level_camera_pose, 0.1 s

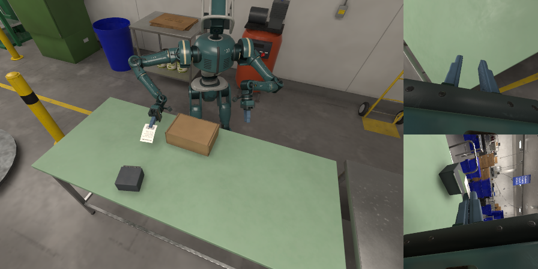R -284 852 842, -19 18 -97, -5 -98 -17, 0. L 296 834 887, 8 82 -57, -12 58 81, 30. Base. Camera 1857, 2 74 68, 100 -2 0
R429713460481518403495402483000 L574709472508582443488558581030 B500500500

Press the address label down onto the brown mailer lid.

R433713456484518403496402483000 B496504484
